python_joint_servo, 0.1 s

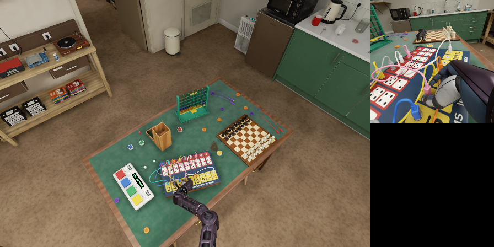R joints 52 53 -79 68 15 -69 167, 564 -493 61, 67 -23 -71, -32 -95 1, 13, tips 13 22 104, 12 58 106, 6 37 59, -9 35 51, -19 34 47. Torso joints 663. Base. Camera 146 -152 1472, 46 -37 -81, -63 -78 0
arm.servo_j([0.916, 0.925, -1.386, 1.179, 0.259, -1.200, 2.917])
arm.gripper.move(0.013)
arm.move_thumb(0.013, 0.022, 0.104)
arm.move_index(0.012, 0.058, 0.106)
arm.move_middle(0.006, 0.037, 0.059)
arm.move_ring(-0.009, 0.035, 0.051)
arm.move_little(-0.019, 0.034, 0.047)
torso.move(0.663)
base.move(0.000, 0.000, 0.000)

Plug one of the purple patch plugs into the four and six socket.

arm.servo_j([0.932, 1.013, -1.364, 1.350, 0.278, -1.295, 2.900])
arm.gripper.move(0.012)
arm.move_index(0.012, 0.058, 0.105)
arm.move_middle(0.006, 0.037, 0.060)
arm.move_ring(-0.008, 0.033, 0.054)
arm.move_little(-0.018, 0.033, 0.049)
